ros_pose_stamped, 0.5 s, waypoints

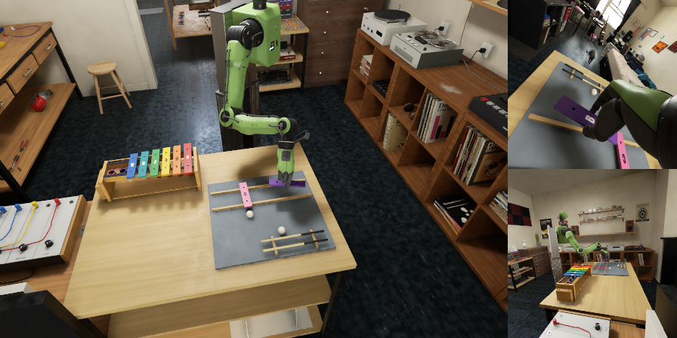R 494 -454 105, -1 -6 -100, 52 -85 5, 15, tips 15 26 124, 16 67 126, 7 43 65, -10 41 58. Base. Camera 929 -1216 981, -45 58 -68, 81 59 -3
pose: {position: {x: 0.4945, y: -0.4536, z: 0.1053}, orientation: {x: 0.963, y: 0.269, z: -0.014, w: 0.029}}
gripper: {position: 0.0145}
thumb: {thumb_x: 0.0154, thumb_y: 0.0257, thumb_z: 0.1242}
index: {index_x: 0.0160, index_y: 0.0669, index_z: 0.1256}
middle: {middle_x: 0.0068, middle_y: 0.0434, middle_z: 0.0652}
ring: {ring_x: -0.0099, ring_y: 0.0409, ring_z: 0.0579}
base: {forward: 0.0000, left: 0.0000, turn_left: 0.000}

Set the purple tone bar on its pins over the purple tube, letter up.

pose: {position: {x: 0.5199, y: -0.5538, z: 0.1669}, orientation: {x: 0.993, y: 0.114, z: -0.019, w: 0.022}}
gripper: {position: 0.0000}
thumb: {thumb_x: 0.0166, thumb_y: 0.0399, thumb_z: 0.1206}
index: {index_x: 0.0171, index_y: 0.0525, index_z: 0.1215}
middle: {middle_x: 0.0068, middle_y: 0.0444, middle_z: 0.0632}
ring: {ring_x: -0.0099, ring_y: 0.0425, ring_z: 0.0559}
